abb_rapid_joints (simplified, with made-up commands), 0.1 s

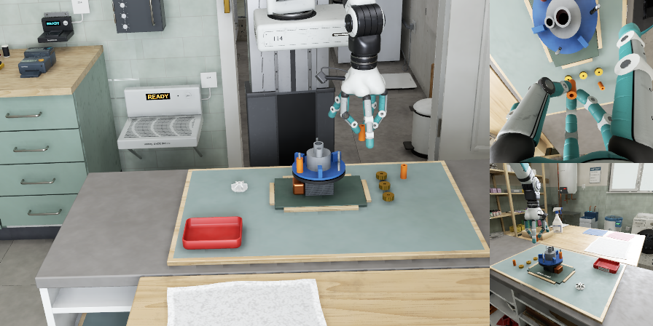R joints -11 35 100 0 44 -95, 598 109 196, 0 0 -100, -28 96 0, 11, tips 0 -13 147, 98 -32 141, 8 11 146, -8 11 147, -93 -30 143. Torso joints 834. Base. Camera 2062 -191 849, -90 1 -44, 4 100 -6
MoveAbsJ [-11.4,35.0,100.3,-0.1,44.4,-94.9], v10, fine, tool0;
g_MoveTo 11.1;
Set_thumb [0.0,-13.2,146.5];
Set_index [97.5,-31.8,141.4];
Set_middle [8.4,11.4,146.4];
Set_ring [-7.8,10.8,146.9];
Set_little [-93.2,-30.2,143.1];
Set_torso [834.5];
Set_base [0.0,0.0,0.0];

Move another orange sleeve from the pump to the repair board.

MoveAbsJ [-17.7,37.4,98.9,-0.2,43.5,-85.6], v400, fine, tool0;
g_MoveTo 0.0;
Set_thumb [0.0,-4.5,141.9];
Set_index [95.1,-31.0,142.9];
Set_middle [3.7,5.8,142.7];
Set_ring [-3.3,3.7,142.4];
Set_little [-89.2,-29.2,145.1];
Set_base [-0.1,0.2,0.0];
